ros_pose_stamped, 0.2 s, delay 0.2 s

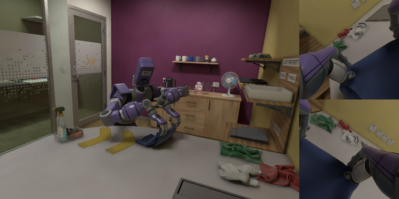R 581 -167 120, 12 3 -99, 97 21 12, 2, tips 20 43 122, 21 60 126, 5 59 125, -12 53 122. L 542 1 120, 11 3 -99, -96 -26 -11, 0, tips 21 -44 122, 23 -60 126, 3 -55 125, -13 -51 122. Base. Camera 1380 -1001 617, -73 65 -22, 66 75 4
right_pose: {position: {x: 0.5813, y: -0.1673, z: 0.1198}, orientation: {x: 0.628, y: 0.776, z: 0.048, w: 0.035}}
right_gripper: {position: 0.0015}
right_thumb: {thumb_x: 0.0197, thumb_y: 0.0429, thumb_z: 0.1219}
right_index: {index_x: 0.0215, index_y: 0.0602, index_z: 0.1260}
right_middle: {middle_x: 0.0049, middle_y: 0.0587, middle_z: 0.1252}
right_ring: {ring_x: -0.0123, ring_y: 0.0529, ring_z: 0.1223}
left_pose: {position: {x: 0.5417, y: 0.0012, z: 0.1202}, orientation: {x: -0.793, y: 0.607, z: -0.034, w: 0.045}}
left_gripper: {position: 0.0000}
left_thumb: {thumb_x: 0.0215, thumb_y: -0.0435, thumb_z: 0.1221}
left_index: {index_x: 0.0227, index_y: -0.0604, index_z: 0.1261}
left_middle: {middle_x: 0.0031, middle_y: -0.0553, middle_z: 0.1255}
left_ring: {ring_x: -0.0128, ring_y: -0.0510, ring_z: 0.1221}
base: {forward: 0.0000, left: 0.0000, turn_left: 0.000}

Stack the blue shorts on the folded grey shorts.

right_pose: {position: {x: 0.5816, y: -0.1664, z: 0.1748}, orientation: {x: 0.623, y: 0.771, z: 0.101, w: 0.079}}
right_gripper: {position: 0.0000}
right_thumb: {thumb_x: 0.0205, thumb_y: 0.0731, thumb_z: 0.1045}
right_index: {index_x: 0.0194, index_y: 0.0343, index_z: 0.1139}
right_middle: {middle_x: 0.0050, middle_y: 0.0471, middle_z: 0.1198}
right_ring: {ring_x: -0.0121, ring_y: 0.0518, ring_z: 0.1219}
left_pose: {position: {x: 0.5420, y: 0.0018, z: 0.1734}, orientation: {x: -0.787, y: 0.603, z: -0.078, w: 0.101}}
left_thumb: {thumb_x: 0.0207, thumb_y: -0.0747, thumb_z: 0.1040}
left_index: {index_x: 0.0192, index_y: -0.0340, index_z: 0.1139}
left_middle: {middle_x: 0.0046, middle_y: -0.0430, middle_z: 0.1192}
left_ring: {ring_x: -0.0127, ring_y: -0.0506, ring_z: 0.1219}
base: {forward: 0.0000, left: 0.0002, turn_left: 0.000}
